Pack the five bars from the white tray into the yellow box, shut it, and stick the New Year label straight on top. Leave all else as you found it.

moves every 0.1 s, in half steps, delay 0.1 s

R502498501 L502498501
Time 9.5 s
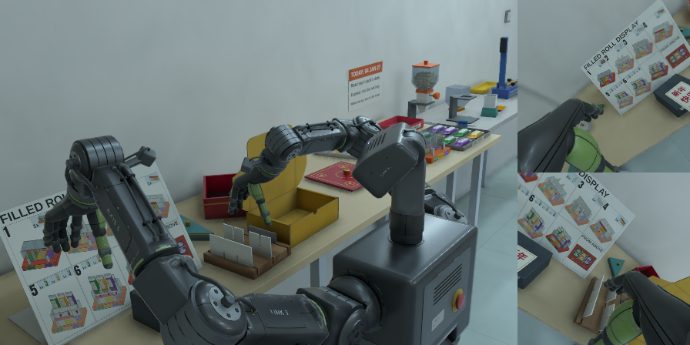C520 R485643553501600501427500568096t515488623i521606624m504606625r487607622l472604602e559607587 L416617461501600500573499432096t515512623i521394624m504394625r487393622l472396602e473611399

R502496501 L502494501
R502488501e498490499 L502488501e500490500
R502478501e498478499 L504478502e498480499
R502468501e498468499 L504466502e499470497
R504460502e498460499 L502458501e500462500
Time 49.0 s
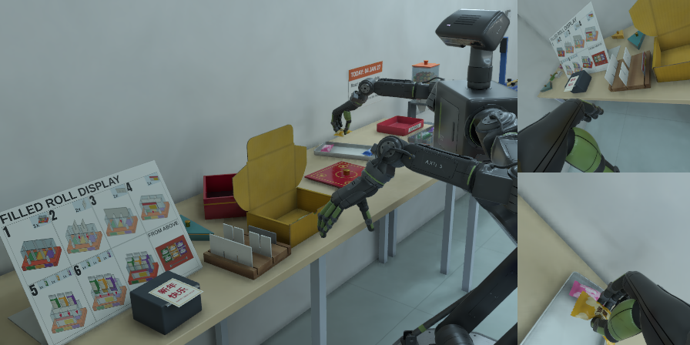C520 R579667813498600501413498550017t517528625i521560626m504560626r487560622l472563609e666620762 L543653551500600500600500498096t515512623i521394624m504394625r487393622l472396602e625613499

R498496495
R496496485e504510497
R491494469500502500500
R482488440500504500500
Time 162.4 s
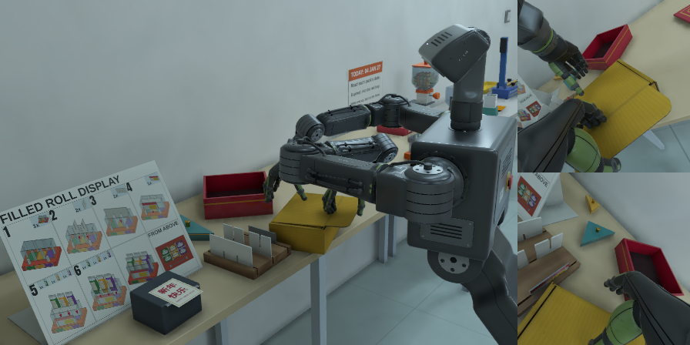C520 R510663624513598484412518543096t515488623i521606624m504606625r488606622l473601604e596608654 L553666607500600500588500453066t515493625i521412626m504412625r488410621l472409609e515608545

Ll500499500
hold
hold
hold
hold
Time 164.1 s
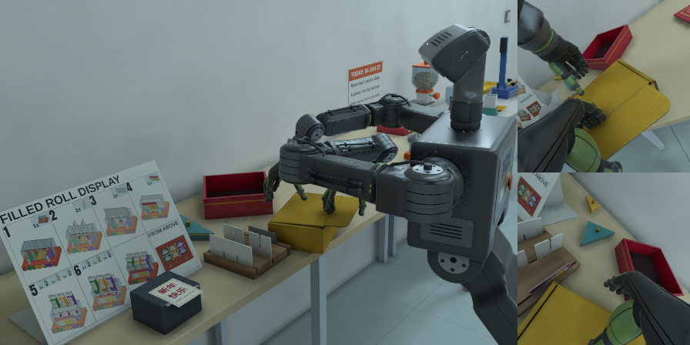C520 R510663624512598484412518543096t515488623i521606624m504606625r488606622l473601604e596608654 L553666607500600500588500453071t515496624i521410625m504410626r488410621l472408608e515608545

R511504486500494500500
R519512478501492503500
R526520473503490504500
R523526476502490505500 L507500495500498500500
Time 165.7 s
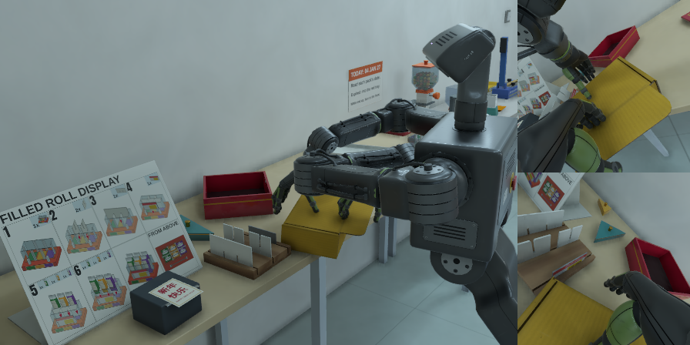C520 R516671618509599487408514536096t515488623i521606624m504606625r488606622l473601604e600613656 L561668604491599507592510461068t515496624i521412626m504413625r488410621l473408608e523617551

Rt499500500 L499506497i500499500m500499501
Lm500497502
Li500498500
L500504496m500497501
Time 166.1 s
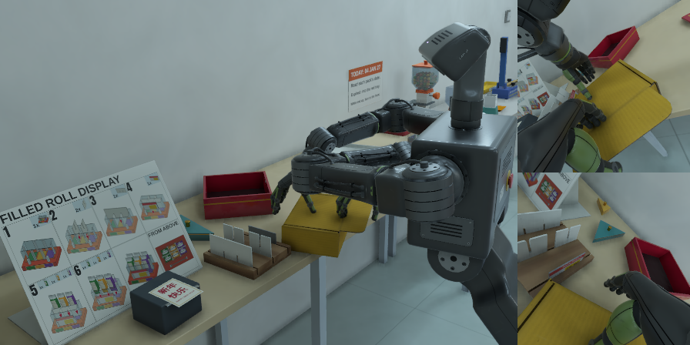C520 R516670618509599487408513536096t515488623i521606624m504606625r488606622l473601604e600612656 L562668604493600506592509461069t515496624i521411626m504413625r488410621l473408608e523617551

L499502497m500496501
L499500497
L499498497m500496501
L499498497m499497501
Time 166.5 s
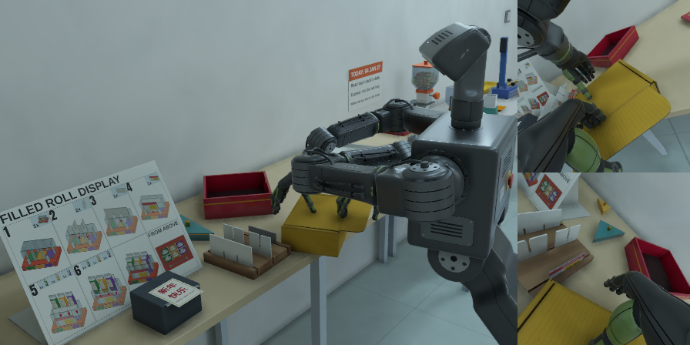C520 R516671619509599487408513536096t515488623i521606624m504606625r488606622l473601604e600612656 L562668604494600505592508461071t515496624i521410626m505411625r488410621l473408608e523617551

L499498497
L500498496499500497500
hold
L499500497m499501500
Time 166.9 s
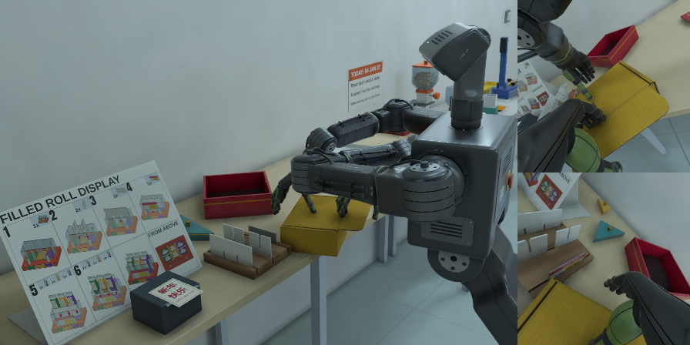C520 R516671618509599487408513536096t515488623i521606624m504606625r488606622l473601604e600612656 L562667604494600505592507461072t515496624i521410626m504408626r488410621l473408608e522617551

Lm499502500
hold
Lm500502500
Lm500502500
Lm500502500
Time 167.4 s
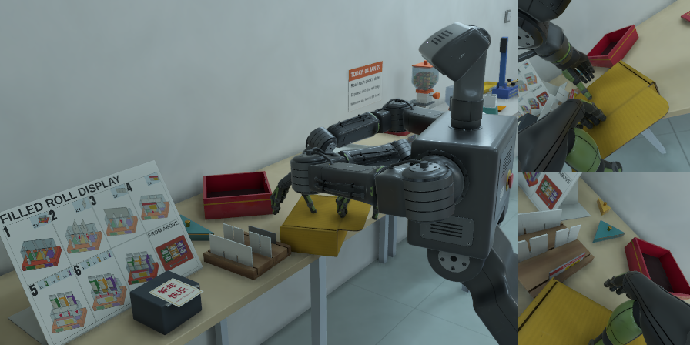C520 R516671618509599487408513536096t515488623i521606624m504606625r488606622l473601604e600612656 L562667604495600505592507461071t515496624i521410626m504409626r488410621l473408608e522617551

Lm500503500
hold
hold
hold
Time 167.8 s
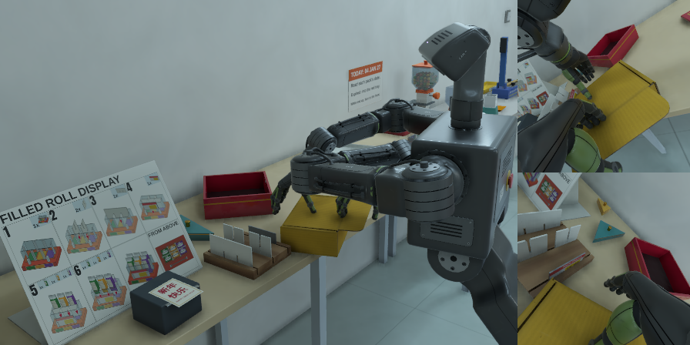C520 R516671618509599487408513536096t515488623i521606624m504606625r488606622l473601604e600612656 L562668604495600505592507461071t515496624i521410626m504410625r488410621l473408608e522617551

hold
hold
hold
hold
hold
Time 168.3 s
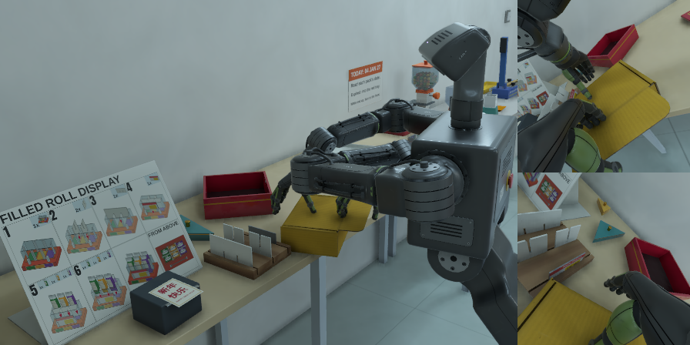C520 R516671618509599487408513536096t515488623i521606624m504606625r488606622l473601604e600612656 L562668604495600505592507461071t515496624i521410626m504411625r488410621l473408608e522617551

hold
Lm501502500
hold
hold
hold
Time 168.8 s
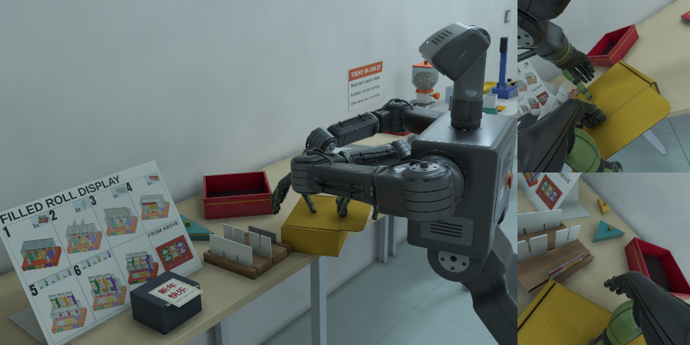C520 R516671618509599487408513536096t515488623i521606624m504606625r488606622l473601604e600612656 L562668604495600505592507461070t515496624i521410626m504411625r488410621l473408608e522617551

hold
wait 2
Lm500501501
hold
Lm499500501
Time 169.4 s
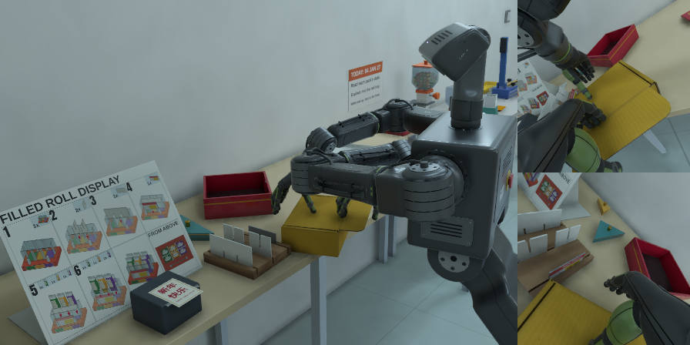C520 R516671618509599487408513536096t515488623i521606624m504606625r488606622l473601604e600612656 L562668604495600505592507461070t515496624i521410626m504412625r488410621l473408608e522617551

hold
hold
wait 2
Lm500499500
hold
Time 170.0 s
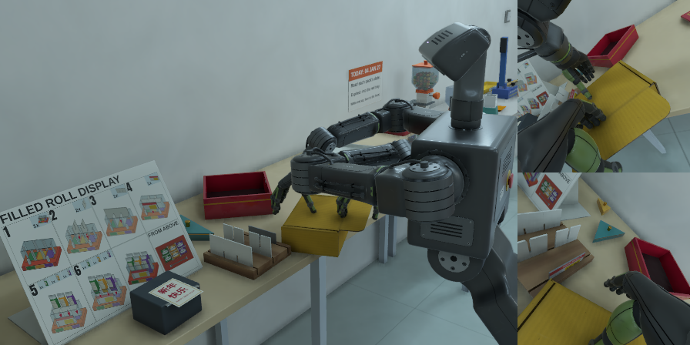C520 R516671618509599487408513536096t515488623i521606624m504606625r488606622l473601604e600612656 L562667604495600505592507461070t515496624i521410626m504412626r488410621l473408608e522617551

hold
hold
hold
hold
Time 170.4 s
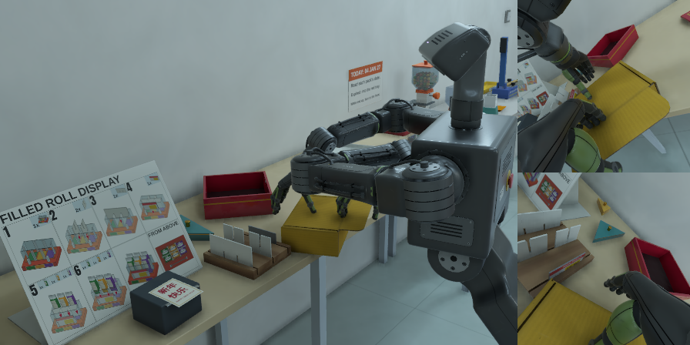C520 R516671618509599487408513536096t515488623i521606624m504606625r488606622l473601604e600612656 L562667604495600505592507461071t515496624i521410626m504411625r488410621l473408608e522617551

hold
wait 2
L499500497
R501502498 L499508497
R501506498 L499516497
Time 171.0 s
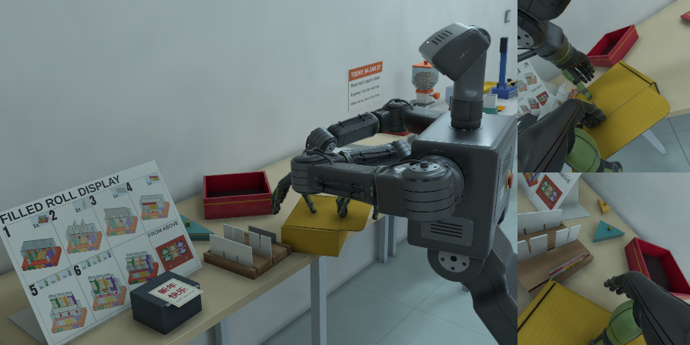C520 R516671618509599487408513536096t515488623i521606624m504606625r488606622l473601604e600612656 L562668604495600505592507461071t515496624i521410626m504411625r488410621l473408608e522617551

hold
Rt501500500 L499514497m500498501
hold
Li500501499
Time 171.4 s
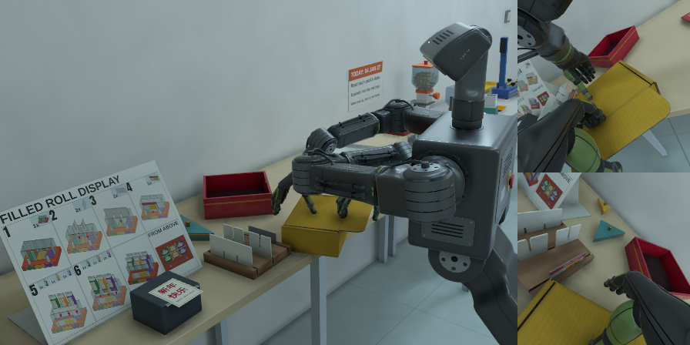C520 R516671618509599487408513536096t515488623i521606624m504606625r488606622l473601604e600613656 L562668604493600506592509461070t515496624i521410626m504412624r488410621l473408608e523618551

L499512497
Lm501498502
Li500501500m501497502
Lm501496503
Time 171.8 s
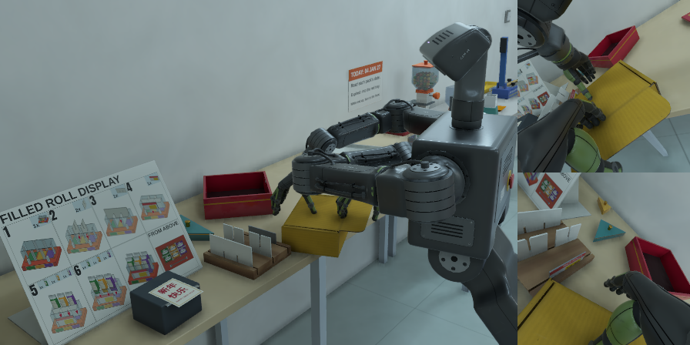C520 R516671618509599486408514536096t515487623i521606624m504606625r488606622l473601604e600613656 L562668604493600506592509461070t515496624i521411625m504412624r488410621l473408608e523618551

Li500501501
Rt500502501
Lm501495503
hold
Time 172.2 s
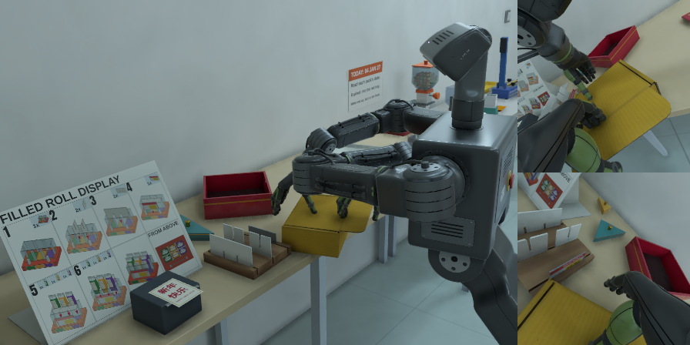C520 R516671618509599486408514536096t515487623i521606624m504606625r488606622l473601604e600613656 L562668604493600506592509462070t515496624i521411625m504412625r488410621l473408608e523618551

L498510499
Rt500503501 L498504499m501494503
R500502500500502500500 L496502498498502495500
R498500504500504500500 L492504498498504495500i500499500m501495502
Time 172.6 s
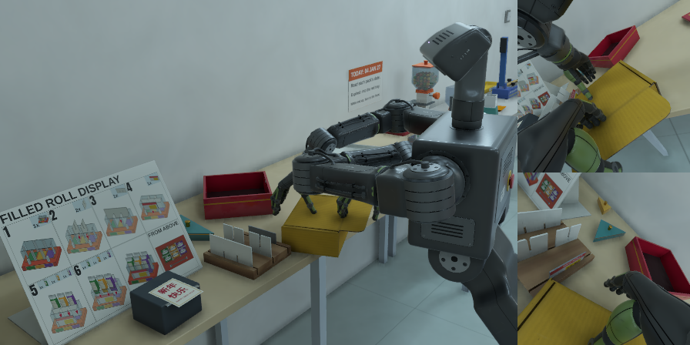C520 R516671618509599486408514536096t515489623i521606624m504606625r488606622l473601604e600613656 L562668604493600505592509461070t515496624i521411626m504410626r488410621l473408608e523617551

R493500510500508500500 L487506498498508495500
R489500519502512501500t500500499 L480506499499514497500m500496501
R486500524502514501500t500499500 L476506499499516497500m500497500
R486500524499516502500 L473506500500516496500
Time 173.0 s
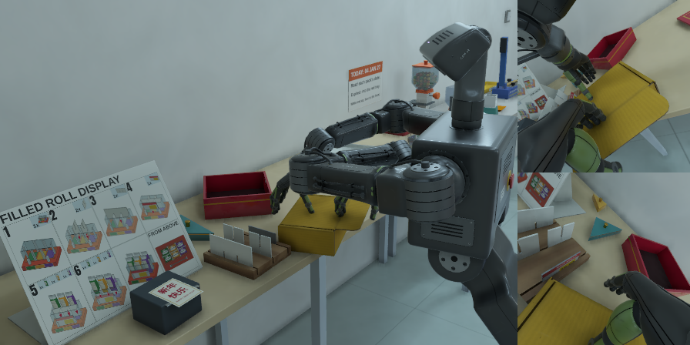C520 R515671621509599486410514541096t515489623i521606624m504606625r488606622l473601604e599613656 L559667604493600505590508456071t515496624i521411626m505409626r488410621l473408608e520616549

R488500525499516502500 L471506500500518496500m500499500e466510466
R488498525502518501500 L472506498499520497500m500500501e466518464
R488498525502518501500 L470506497499520497500m500500501e469520463
R488498525502518501500t499500500 L470506497499518497500e471516464
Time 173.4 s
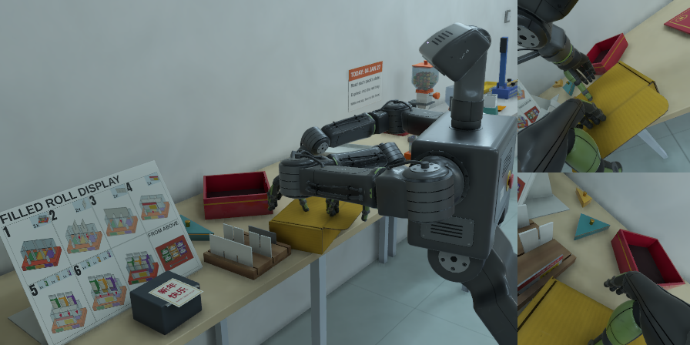C520 R511672628507599485416514553096t516488623i521606624m504606625r488606622l473601604e598613655 L553668605495600506582508444072t515496624i521411626m504408625r488410621l473408608e513618542

R488498525502518501500 L470506497499518497500m500500501
R491498524500518500500 L470506497499518497500m499501501
R493498519500514500500t499501500 L476506495499516497500
R496500509502510501500 L485506495499510497500
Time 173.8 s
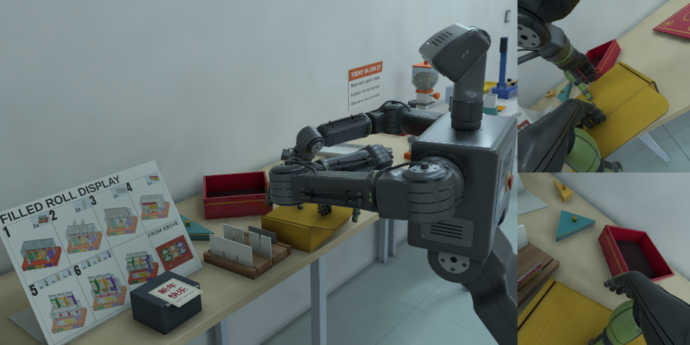C520 R509671633505599484423514563096t515487623i521606624m504606625r488606622l473601604e597614655 L548668605496600507575508435071t515496624i521411626m505409626r488410621l473408608e508618536

R496498503 L491506496499506497500m499502500
R500498500500502500500t500502500
R500498500
Rt500503500
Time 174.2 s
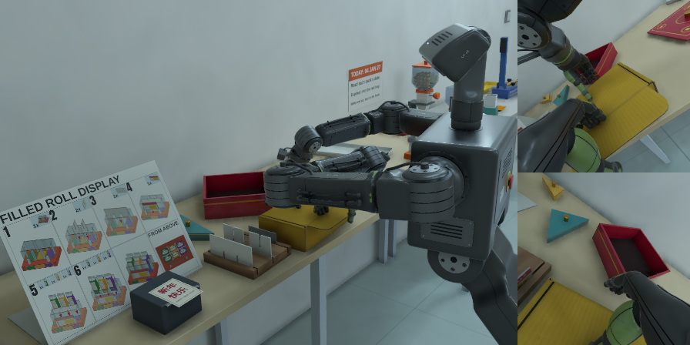C520 R508671635504599484426514566096t515487623i521606624m504606625r488606622l473601604e596614654 L546668605496600508572508431071t515496624i521411626m504410625r488410621l473408608e506618533

Lm500501501
Rt500503501
Rt501504501
hold
Rt501503501
hold
Lm500502501
hold
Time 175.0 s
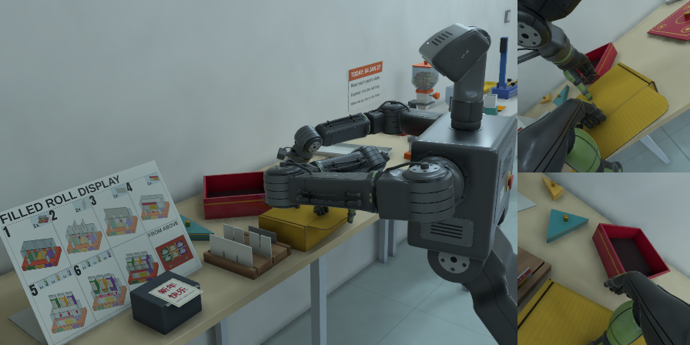C520 R508671635504599484426514566096t515491623i521606624m504606625r488606622l473602604e596614654 L546668605496600508572508431071t515496624i521411626m504410625r488410621l473408608e506618533

hold
Rt500501500
Lm499502502
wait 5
Lm500501500
hold
hold
hold
hold
Rt501501500
hold
hold
hold
Rt500502501
hold
hold
hold
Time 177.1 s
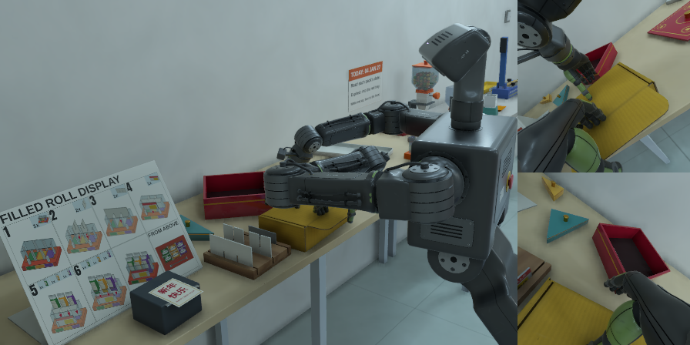C520 R508671635504599484426514566096t516492624i521606624m504606625r488606622l472603603e596614654 L546668605496600508572508431071t515496624i521411626m504410625r488410621l473408608e506618533

Rt500501500 Lm499502501
hold
hold
hold
hold
hold
hold
hold
hold
hold
hold
hold
hold
hold
Lm500502501
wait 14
R502494496 Lm499502500
R503490493500498500500
R513488482500494500500
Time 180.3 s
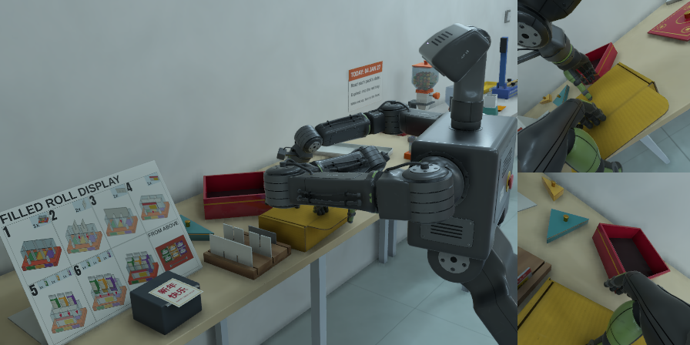C520 R509671634504599484426514566096t516492623i521606624m504606625r488606622l472603603e596613655 L546668605496600508572508431071t515496624i521411626m504411625r488410621l473408608e506618533

R521488470499490497500t499497500
R525496466501488498500t499496500 Lm500501501
R524504469500490500500e511494505
R516508481501494503500t500499500e509496504
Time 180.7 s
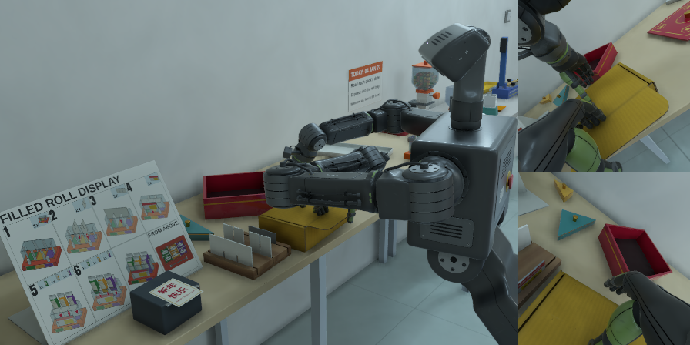C520 R513670629507599484422515561096t515489623i521606624m504606625r488606622l472603603e599613656 L546668605496600508572508431071t515496624i521411626m504411625r488410621l473408608e506618533

R506506492503498504500e507502503 L500504496
Rt500499500e503508499 L500498496
R502502496 L501490494496500498500m500501502
L508484493496496498500m500501501
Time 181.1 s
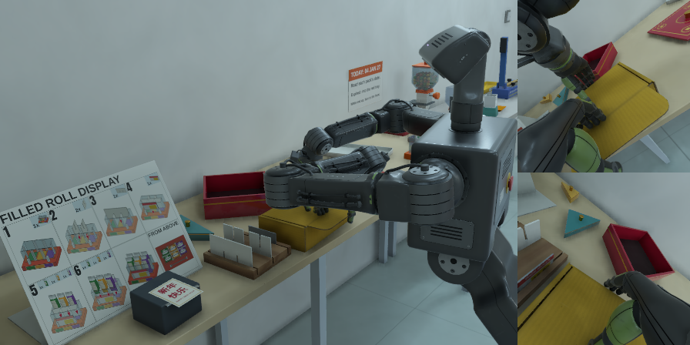C520 R515671627505599485421513560096t515488623i521606624m504606625r488606622l472603603e600613656 L546668605496600507572508431071t515496624i521411626m504411625r488410621l473408608e506617533

L522482486495494496500
Rt500502501 L539482479494490495500m500499499
L548492474492488494500
R501498498t500502501 L539508479491490496500
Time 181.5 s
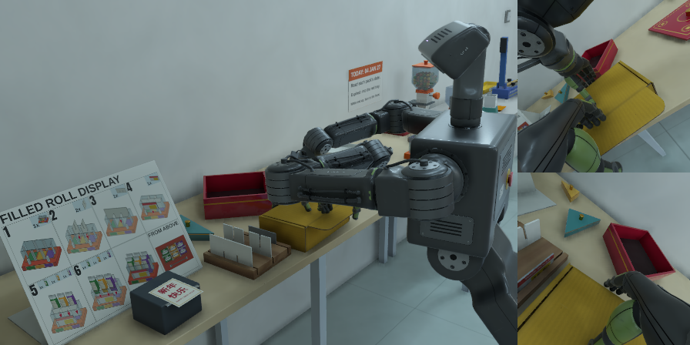C520 R514672627506599485421514560096t515487623i521606624m504606625r488606622l472603603e600613656 L552665601499600503576502435070t515496624i521411626m504411626r488410621l473408608e510617538

L524520487495494497500
Rt500502501 L507532495
L496540498
Rt500503501 L489544504e501532494
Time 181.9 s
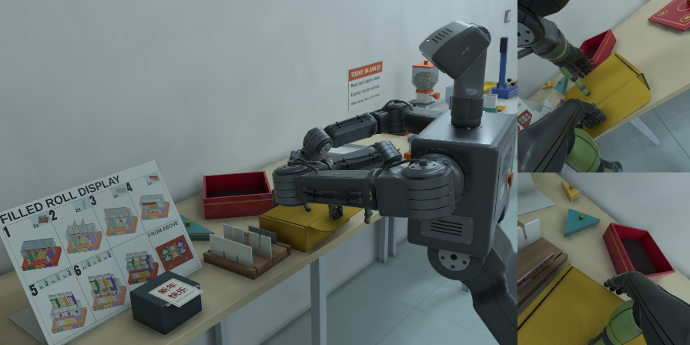C520 R514671627506599485421514560096t515487623i521606624m504606625r488606622l472603603e600613656 L556669600501600500578499438071t515496624i521411626m504410625r488410621l473408608e512621539

L486546506e501546489
Rt500503501e500498500 L486540506i500501500e502546487
L488526506e503532490
L492516503i500498500e501516494
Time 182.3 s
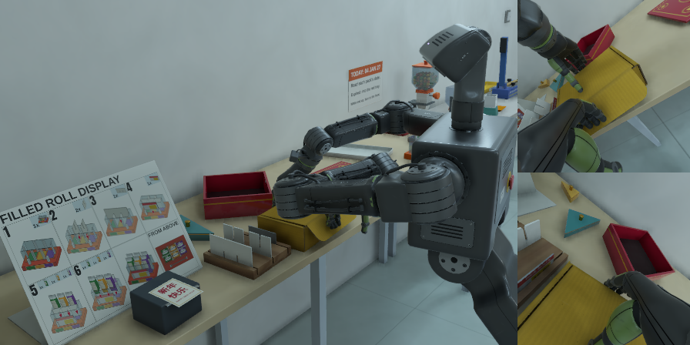C520 R514671628506599485421514560096t515488623i521606624m504606625r488606622l472603603e599613656 L554676601501600500578500438069t515496624i521413626m504412625r488410621l473408608e512627538

Li500497500e500510496
hold
Lm500497501
Ri500498501 Lm500496501
